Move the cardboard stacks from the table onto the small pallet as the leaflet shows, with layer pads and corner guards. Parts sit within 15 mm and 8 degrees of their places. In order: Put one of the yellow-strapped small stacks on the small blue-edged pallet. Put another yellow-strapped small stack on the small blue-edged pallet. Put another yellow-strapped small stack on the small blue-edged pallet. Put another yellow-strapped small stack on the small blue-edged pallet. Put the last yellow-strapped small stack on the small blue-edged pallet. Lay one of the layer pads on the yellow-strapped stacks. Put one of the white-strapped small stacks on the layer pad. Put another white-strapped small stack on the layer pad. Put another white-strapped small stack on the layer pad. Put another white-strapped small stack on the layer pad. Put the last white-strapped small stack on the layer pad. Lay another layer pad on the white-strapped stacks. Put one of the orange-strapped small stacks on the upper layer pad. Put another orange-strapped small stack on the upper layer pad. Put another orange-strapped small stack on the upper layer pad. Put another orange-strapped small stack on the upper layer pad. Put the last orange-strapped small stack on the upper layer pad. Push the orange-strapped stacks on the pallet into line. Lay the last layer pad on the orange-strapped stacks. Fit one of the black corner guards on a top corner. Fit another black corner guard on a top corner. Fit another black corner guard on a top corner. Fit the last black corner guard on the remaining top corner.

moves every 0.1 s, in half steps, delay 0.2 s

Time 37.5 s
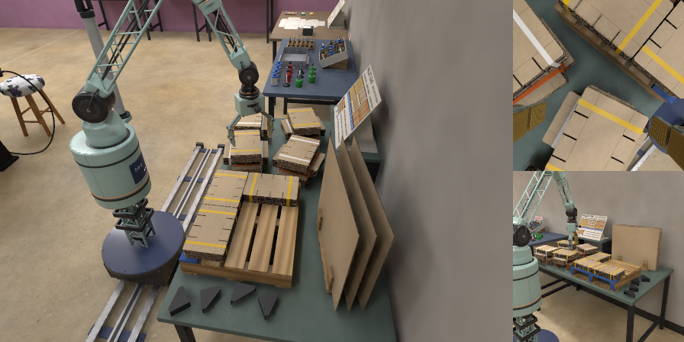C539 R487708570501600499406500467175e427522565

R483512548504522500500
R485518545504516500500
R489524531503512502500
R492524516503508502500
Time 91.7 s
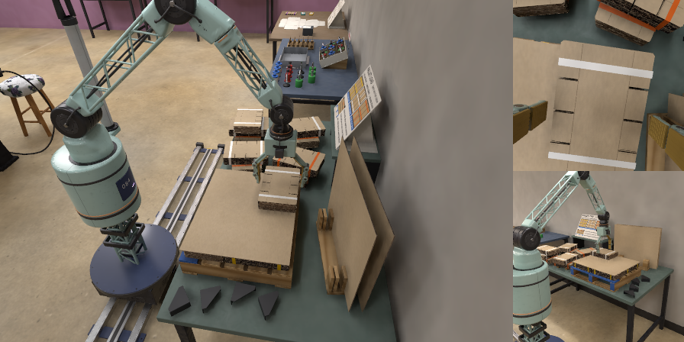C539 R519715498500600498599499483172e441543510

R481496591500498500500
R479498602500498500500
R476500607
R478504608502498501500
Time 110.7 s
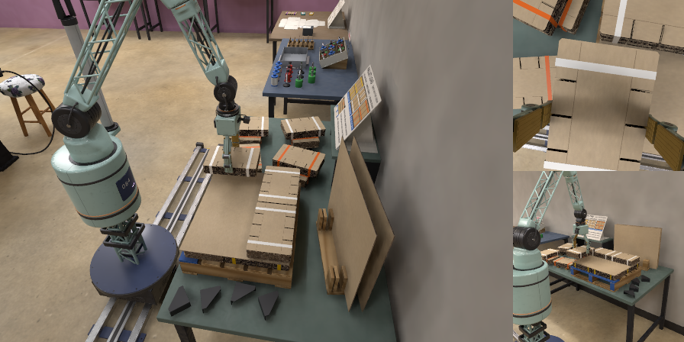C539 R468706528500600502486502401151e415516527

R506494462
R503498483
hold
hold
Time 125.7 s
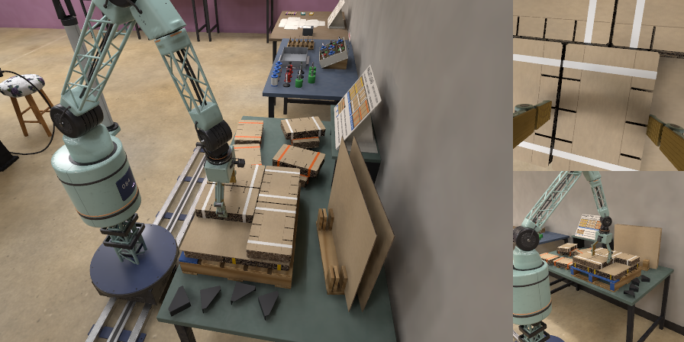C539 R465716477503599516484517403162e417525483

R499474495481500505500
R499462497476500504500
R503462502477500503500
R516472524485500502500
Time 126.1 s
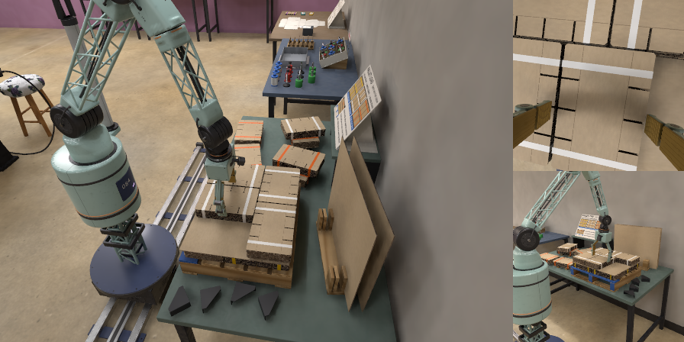C539 R465713476502599511484511402162e416523486

R530482551493498503500
R546496574499496502500
R552502592500494500503
R557504599500492500503
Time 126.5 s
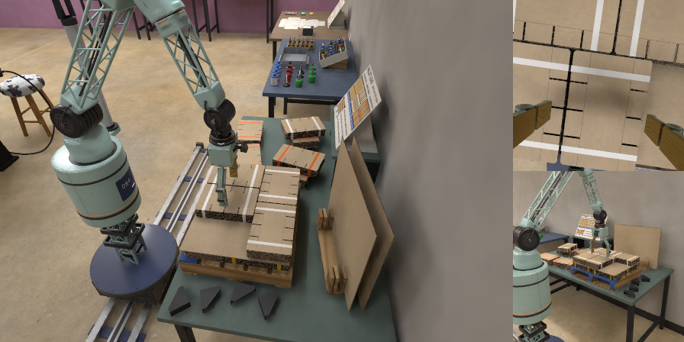C539 R468707481501600501484501401162e414519497

R556504601
R557504599503494499500
R557504599504494498500
R559504600504494498500
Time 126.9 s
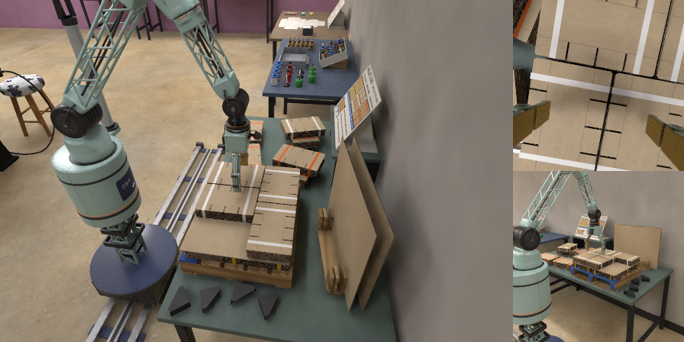C539 R480708502499600499488499401165e420521511

R556504601
R556504601504494498500
R556504601504494498503
R557504599504494498500
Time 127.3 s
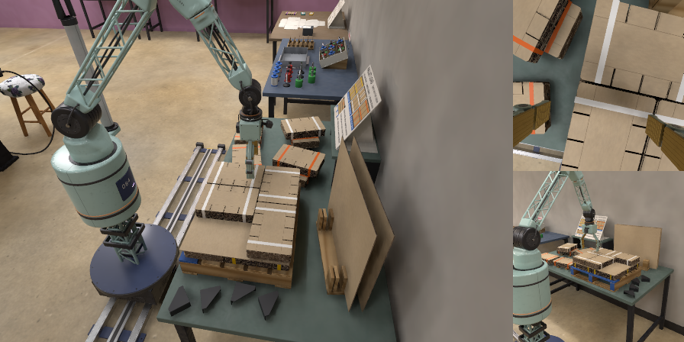C539 R491708523499600499492499400165e426526524

R557504599
R557506599504496498500
R559506600504494498500
R557504599504494498500
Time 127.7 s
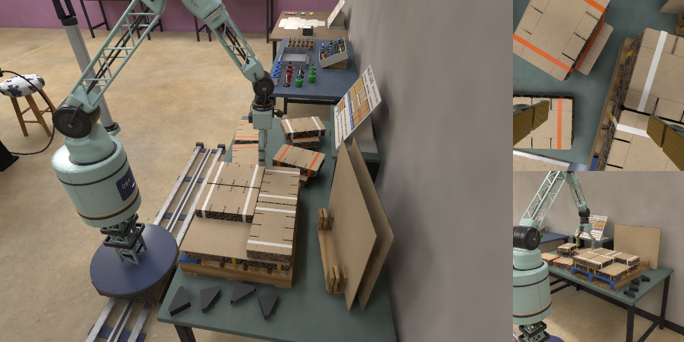C539 R503709544499600499495499400168e432531538

R557504599505494496500
R557504599505494496503
R557506599504494498500
R555506598
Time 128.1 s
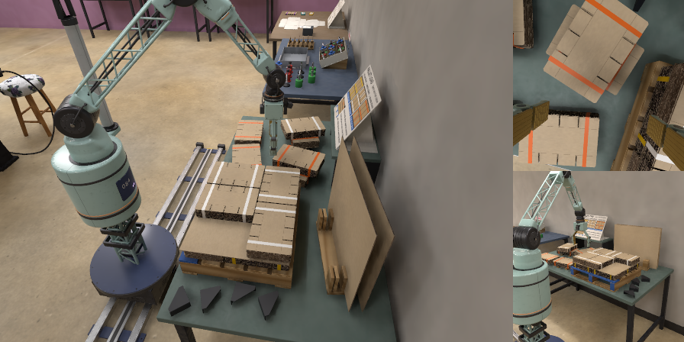C539 R515710566499600499499499400168e437539550

R557504599504496498500
R557504599502494497500
R557506599503494495500
R559506600505494496500
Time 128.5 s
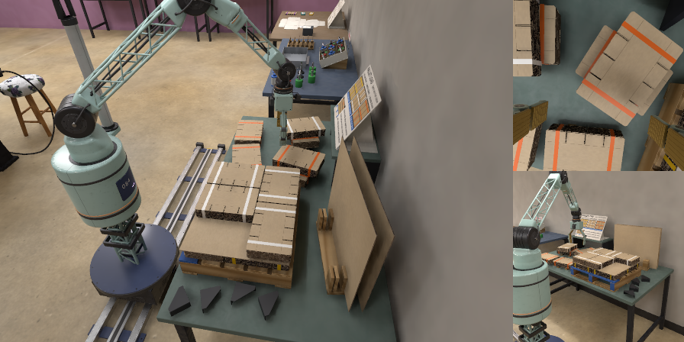C539 R527711587498600499503499400171e442549563

R558506598504494498503
R557506599
R556506601503496495504
R559506600503494495500
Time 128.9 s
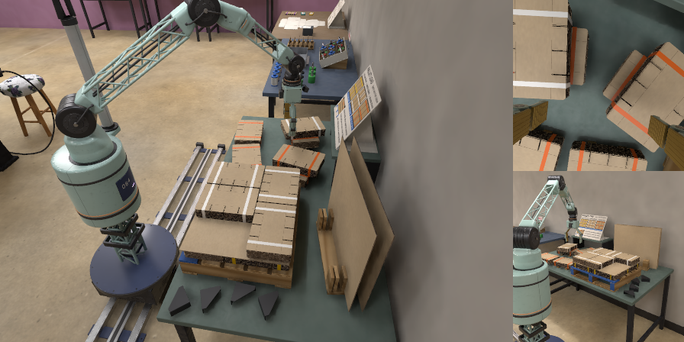C539 R539712609498600499507499400171e447563575

R560508599505494496500
R559512596504494498500
R554518593502492497500
R547538582503494495500
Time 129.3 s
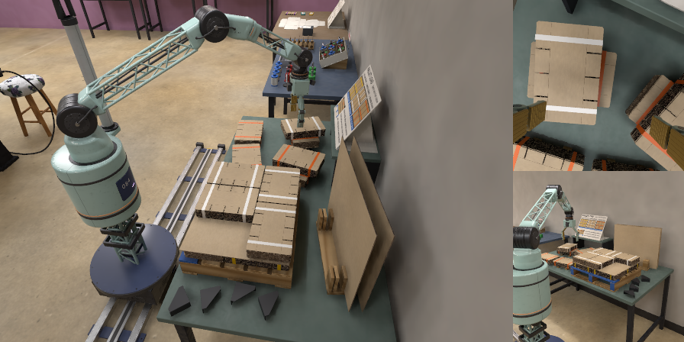C539 R551713630499600499511499401175e453581586

R539556563505496496500
R525554536
R514544515
R505520503503498495500
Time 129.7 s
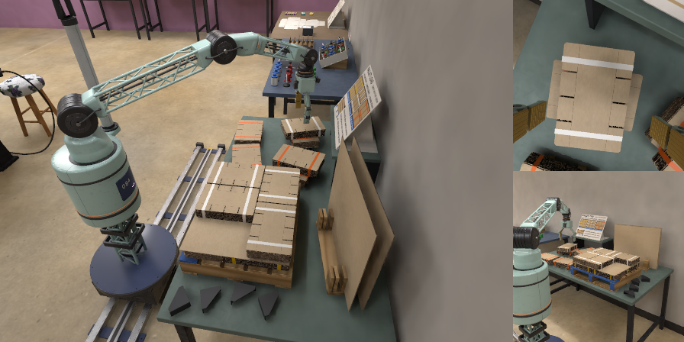C539 R560719647499600499515499401175e458608596

hold
hold
hold
hold
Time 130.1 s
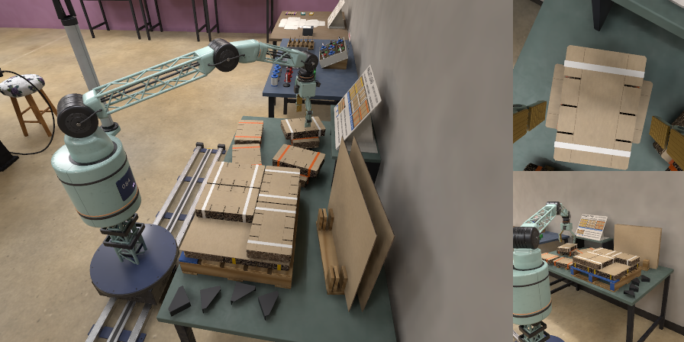C539 R561725650500600500516500401175e459613598

hold
R503512499
R502528501
R503546502499502502500
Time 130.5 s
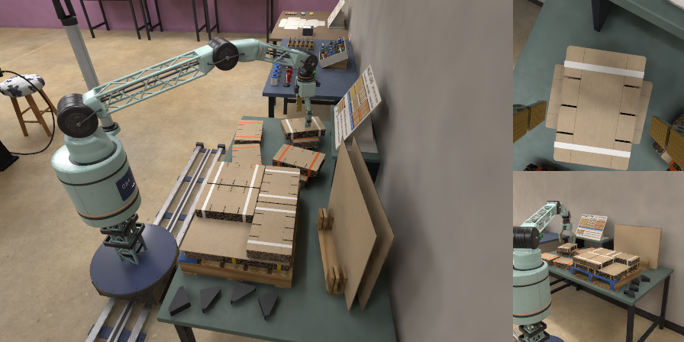C539 R561725649501600500516500401175e459612597

R502552501
R502548501
R500534500
R502518501
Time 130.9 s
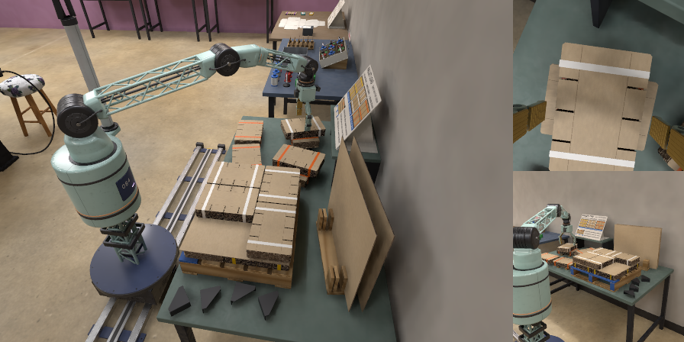C539 R562733650500600500515500401175e460619598

hold
hold
hold
R500500500500500500466
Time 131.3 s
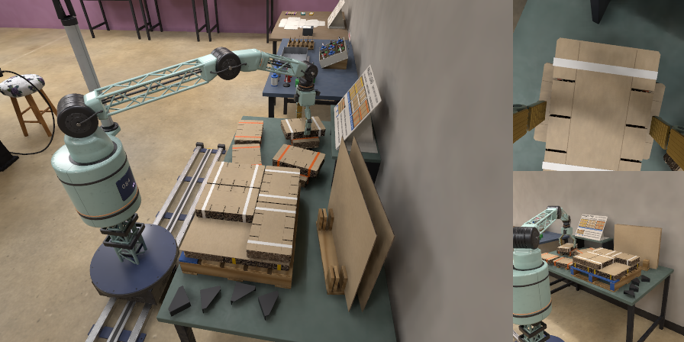C539 R562738650500600500515500401175e460623598

hold
hold
hold
hold
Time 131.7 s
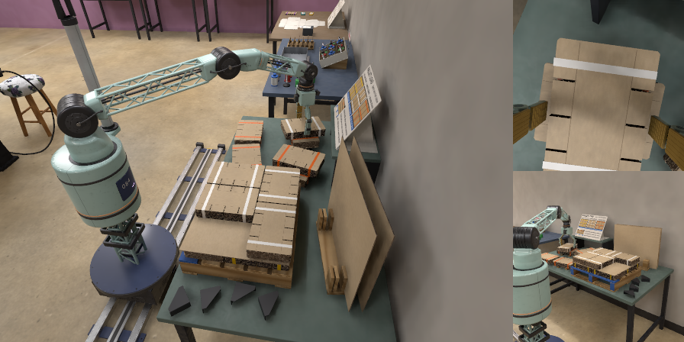C539 R562738650500600500515500401166e460622598

hold
R500500500
R500490500
R500472500
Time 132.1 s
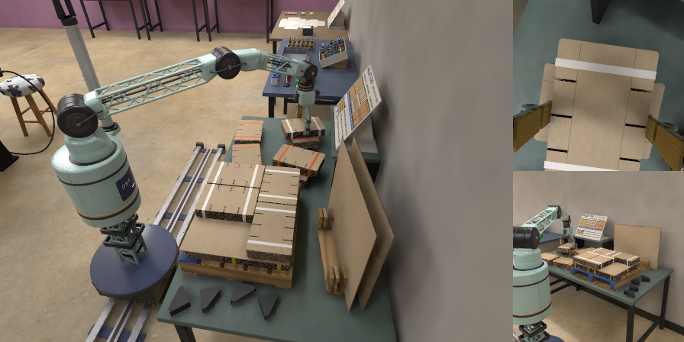C539 R562737650500600500515500401151e460622598

R498440499
R498412496500502500500
R492396486500504500500
R487398471
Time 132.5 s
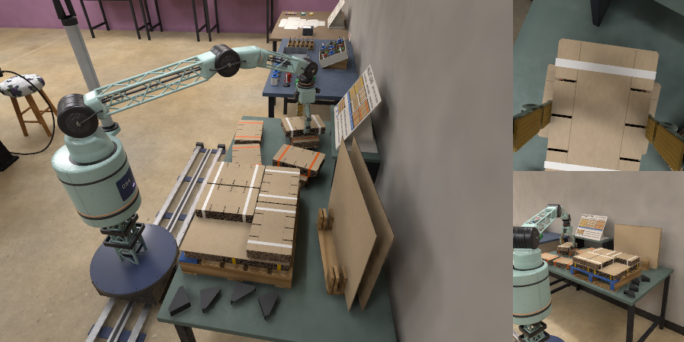C539 R562732650500600500515500401150e460617598

R475410452501504503500
R468428437
R459450420501504503500
R455468408498506503500
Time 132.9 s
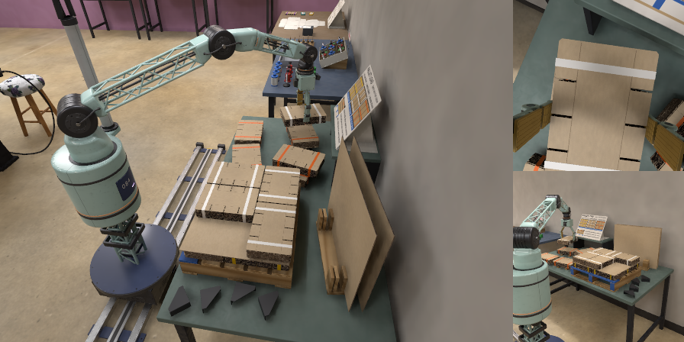C539 R559711644501600501512501401150e456595593

R450484400498506503500
R450492400498506503500
R448496399
R450498400497504505500
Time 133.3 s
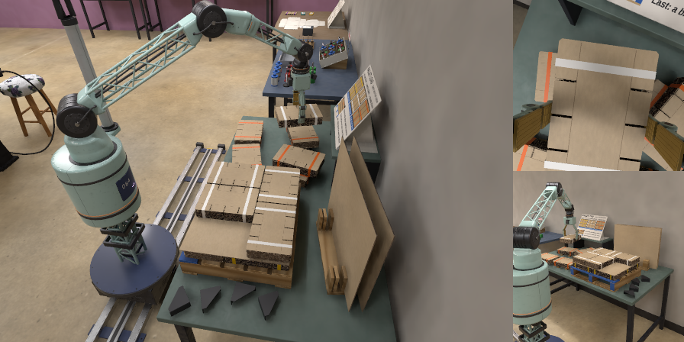C539 R550705625502600502509502400150e449571582

R450498400497504505500
R450498400497504505500
R448498399
R450498400496504502500
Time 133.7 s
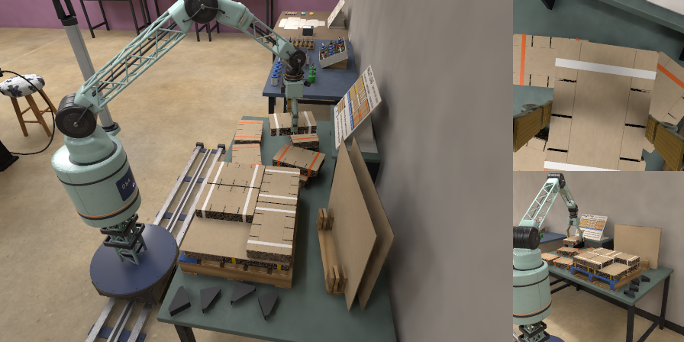C539 R539704604502600502506502400150e444555570

R450498400
R450498400498504503500
R450498400497504505500
R452498401497504505500
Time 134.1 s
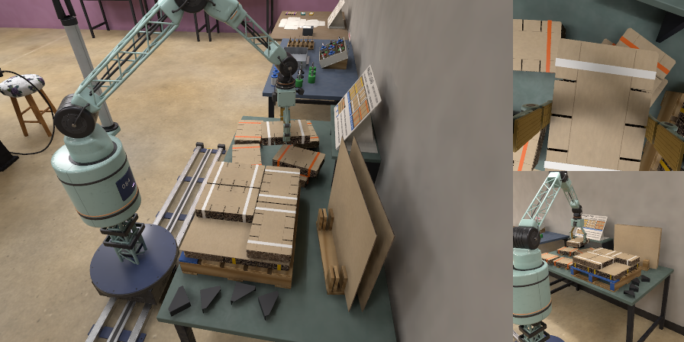C539 R529704582502600502503501400150e439544558

R450500400498504503500
R451498399498504503500
R450498400496504502500
R452500401496504502500
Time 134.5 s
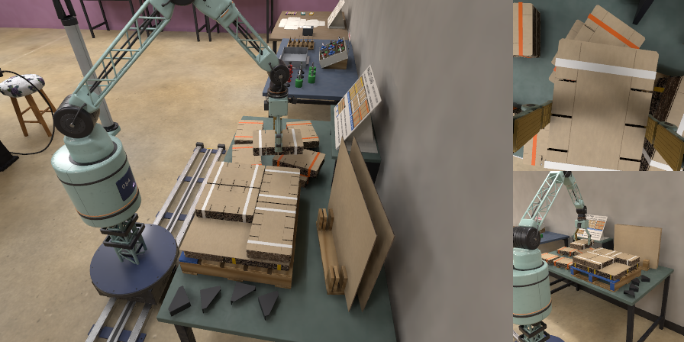C539 R518704560501600502500502400150e435536545

R450500400496504502500
R451498399498504503500
R450498400498504503500
R452500401498504503500
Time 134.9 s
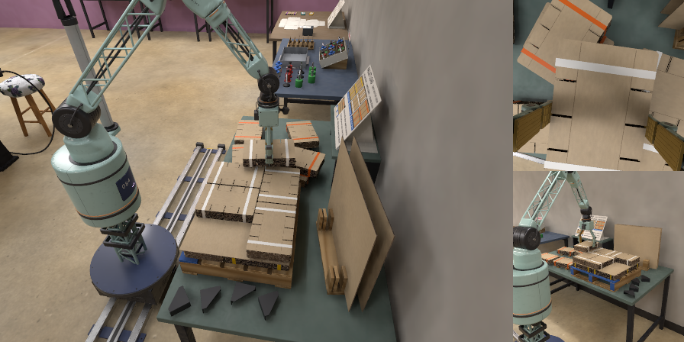C539 R508705539501600501497501400150e430530533

R452498401496504502500
R450498400496504502500
R450500400499504502500
R452500401499504502500
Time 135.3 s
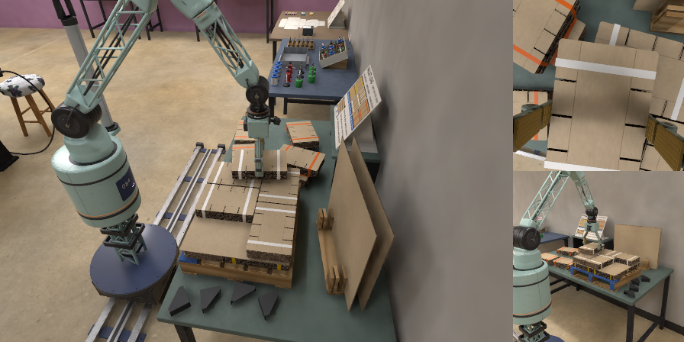C539 R497705517501600501495501400150e426525520

R452498401496504502500
R450498400496504502500
R450500400496506502500
R450500400
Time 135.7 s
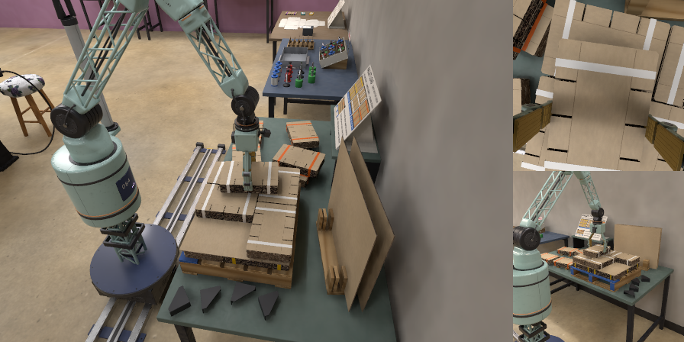C539 R486705496501600502492502400150e421522506

R451498399496504502500
R451498399496504502500
R450500400496504502500
R450500400496504502500
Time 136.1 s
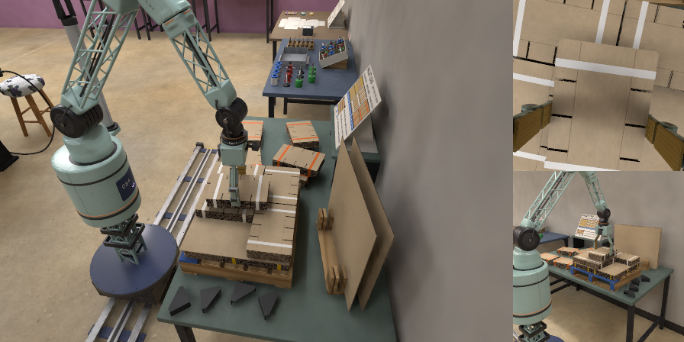C539 R476705474501600502489502401150e415520493

R451498399497504501500
R451498399497504501500
R453500404496504502500
R458500414496504502500
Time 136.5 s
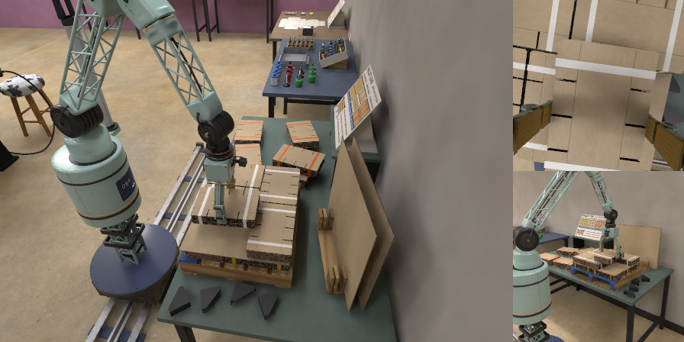C539 R465705453501600502486502401150e409520479

R469500435
R481498458496502502500
R491500480
hold
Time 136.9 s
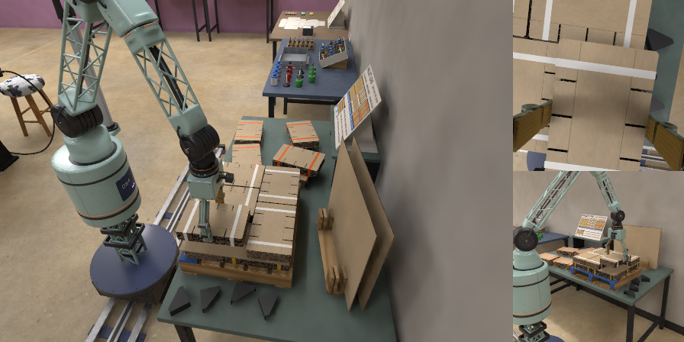C539 R457705435501600502484502401150e403520468

hold
R502498501
hold
R503508499
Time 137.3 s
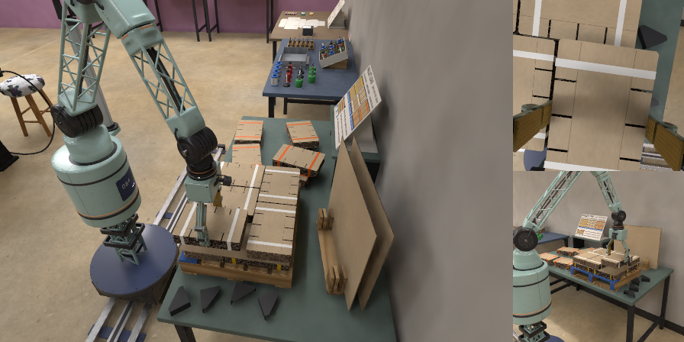C539 R455705432500600500483500401150e403521467

R502520501
R503538499
R504548500
R510550499
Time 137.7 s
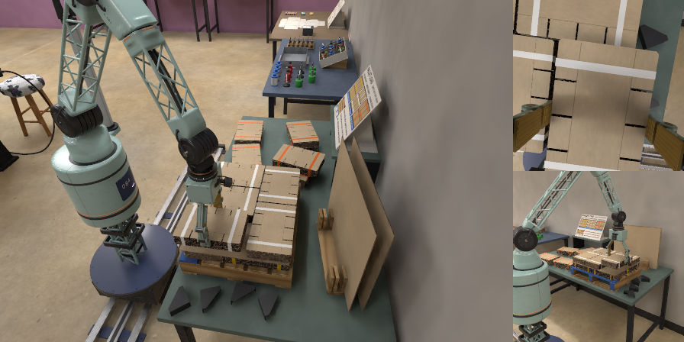C539 R456707432500600500483500401150e404522467

R510542499
R508528498
R505518499
R503508499
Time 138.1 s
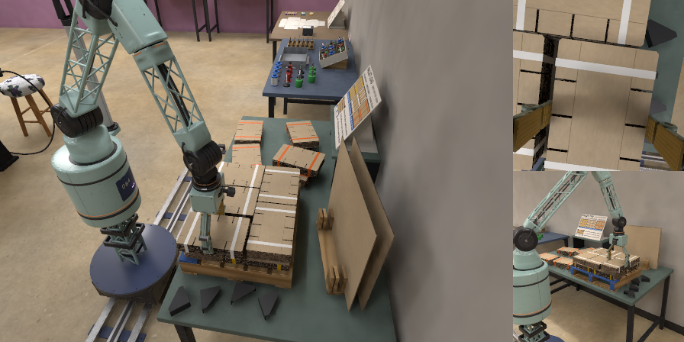C539 R457717432499600501483501401150e411529463

R502504501498500499511
R500500500500500500500
hold
R500500500
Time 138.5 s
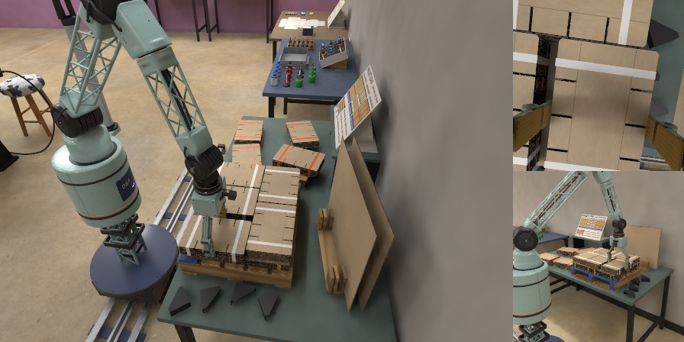C539 R458720432500600500483500401150e413531462

hold
R498494499507500500500
R498486499515500498500
R498480499521500496500
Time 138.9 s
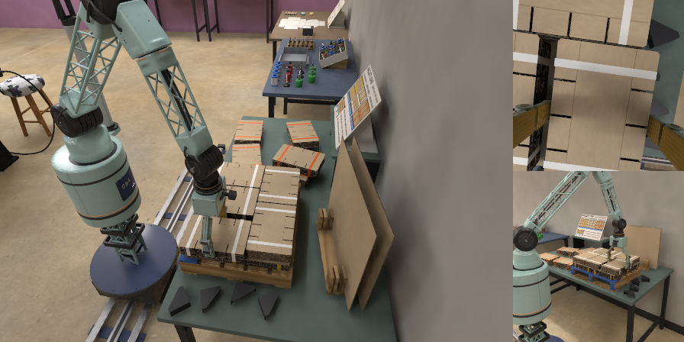C539 R458720432500600500483500401162e413531462

R500478504524500496500
R503486514518500497500
R504494524
R506500529
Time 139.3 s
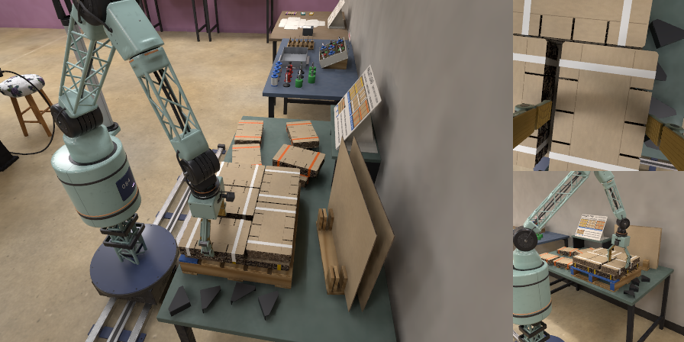C539 R458716432502599513483513402162e409530457

R503500525501500498500
R502500513
hold
hold
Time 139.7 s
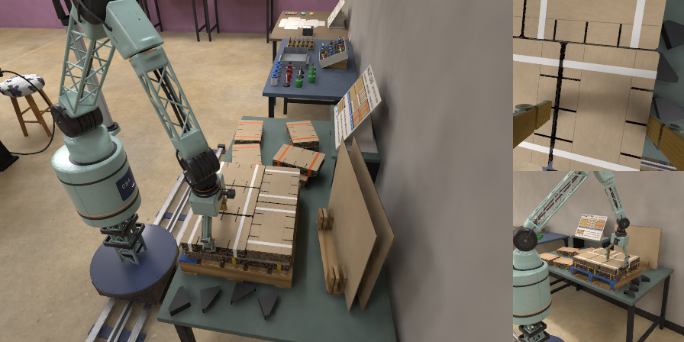C539 R459716437502599516484516403162e409530459

hold
hold
R501490498
R500476496
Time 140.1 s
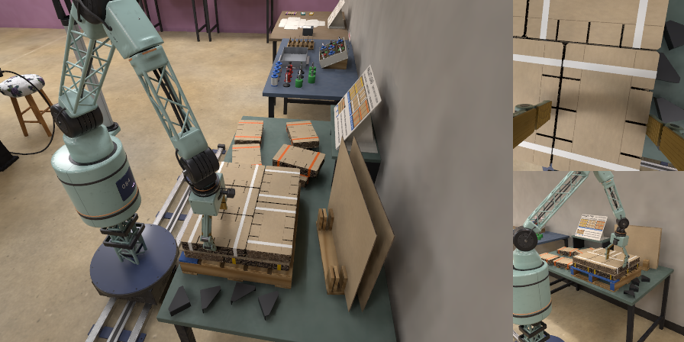C539 R459716438503599516484517403162e409530459

R499456495
R499446495
R500452496
R499470497
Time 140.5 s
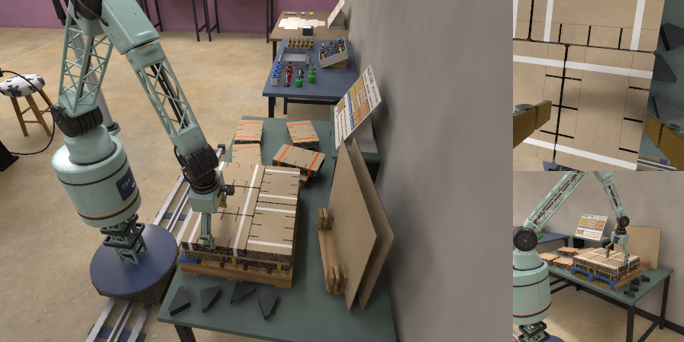C539 R459711437503599516484517403162e406527460

R501486498
hold
hold
hold
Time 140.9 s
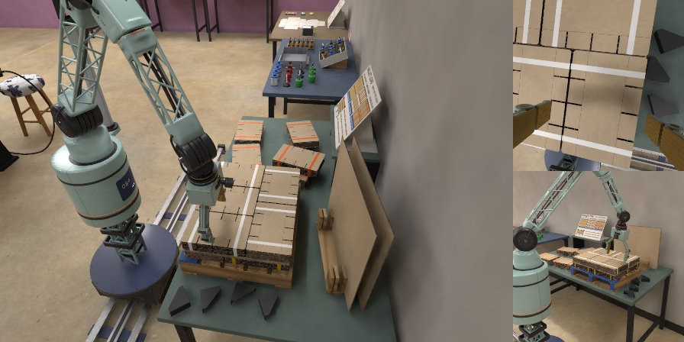C539 R458703437503599516484517403162e402522462

hold
R500494500e500494500
R499484502e500484500
R500470500e500470500
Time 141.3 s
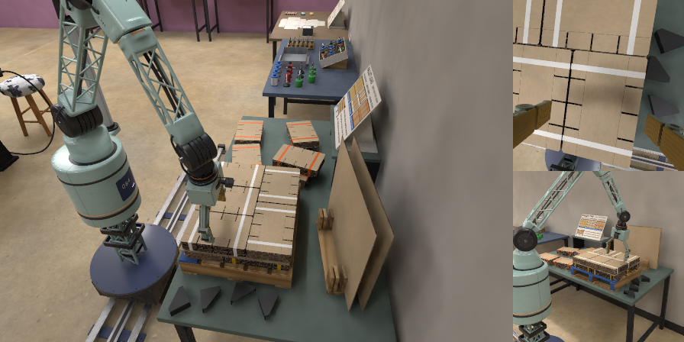C539 R459703437503599516484517403162e402523462

R500460500e500462500
R500452500e498454503
R500446500e495452504
R500452500e498454503
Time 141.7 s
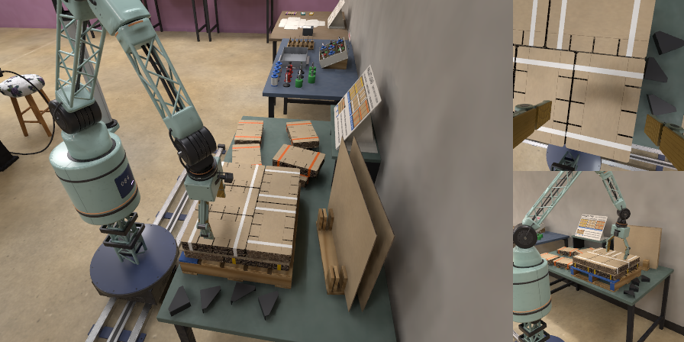C539 R459697437503599516484517403162e402517463

R500458500e500458500
R500460500e501460498
R500456500e500458500
R500456500e500458500
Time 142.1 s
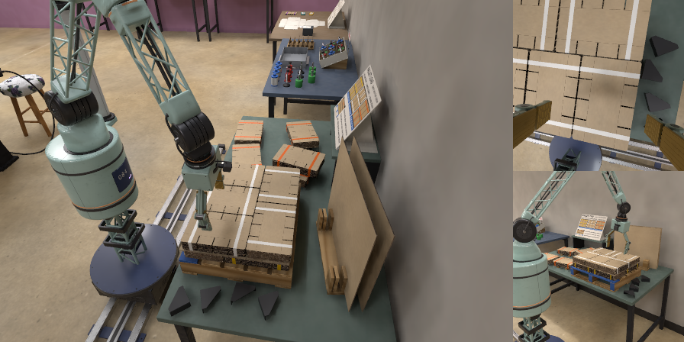C539 R459687437503599516484517403162e401507463

R500460500e503460499
R500460500e503460499
R500460500e501460498
R500458500e500460500
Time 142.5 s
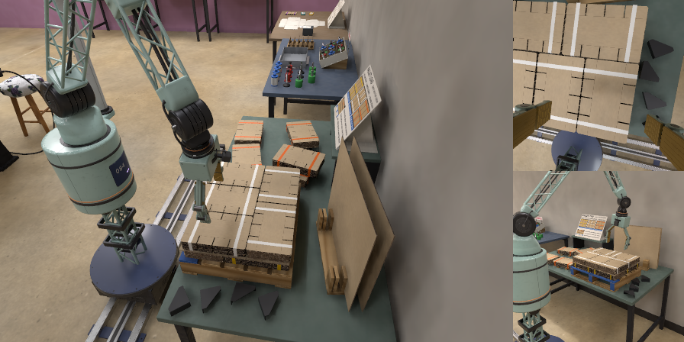C539 R459678437503599516484517403162e401498463

R500460500e500460500
R500460500e500460500
R500460500e501460498
R500458500e501458498
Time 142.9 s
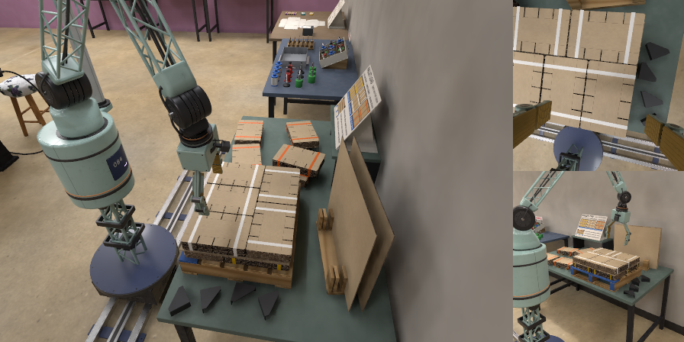C539 R459669437503599516484517403162e401489463

R500460500e503458499
R500466500e505464496
R500478500e508472495
R500490500
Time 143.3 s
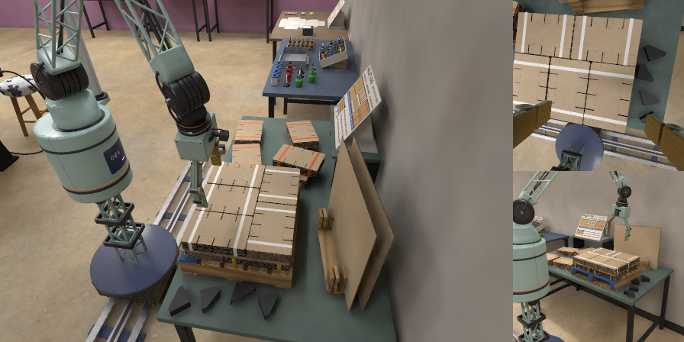C539 R459660437503599516484517403162e401480463

R500498500
hold
hold
hold
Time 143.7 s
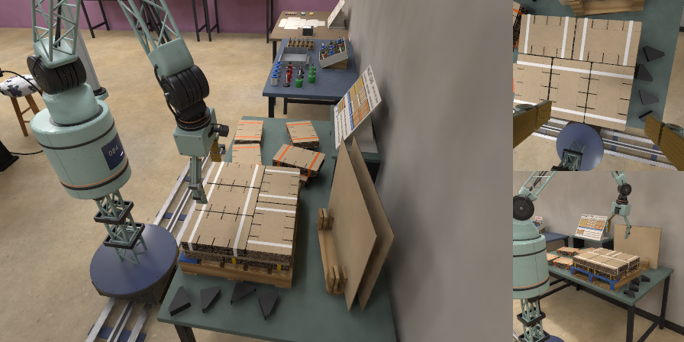C539 R459657437503599517484517403162e402477462

B500499500
B500493500
B500481500
B500467500
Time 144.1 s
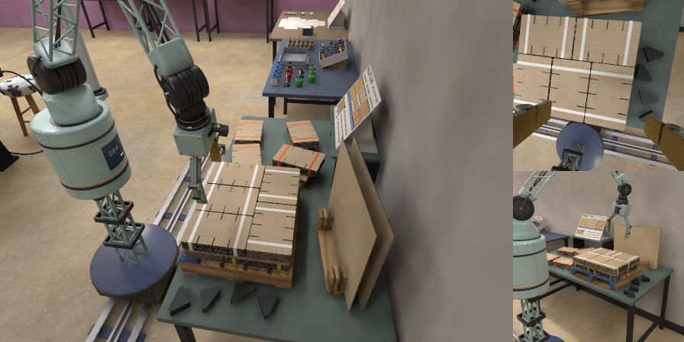C539 R458657436503599516484517403162e402477462

B500455499
B500448499
B500447500
B500453500
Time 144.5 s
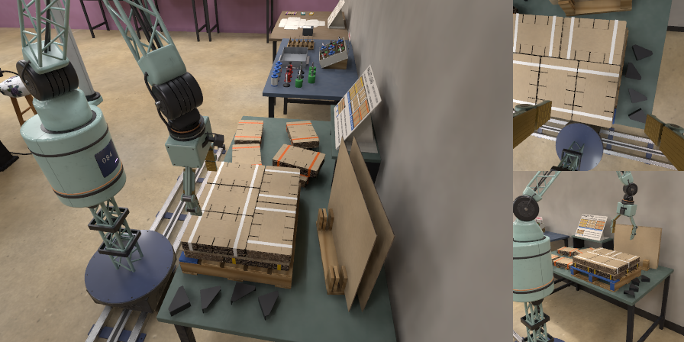C539 R456657422503599516483516403162e400476450

B500463500
B500478500
B500492500
hold
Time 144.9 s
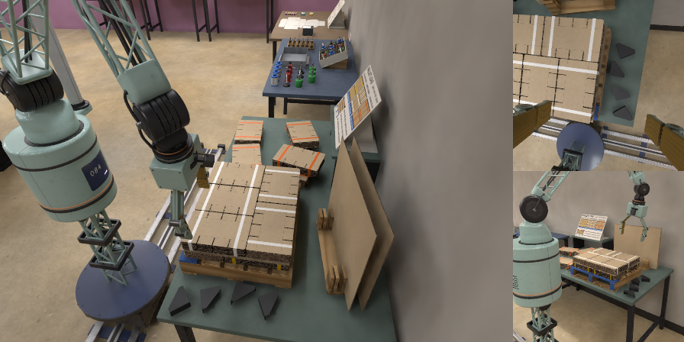C539 R453657403503598517483517403162e396477430

hold
hold
hold
R500486500
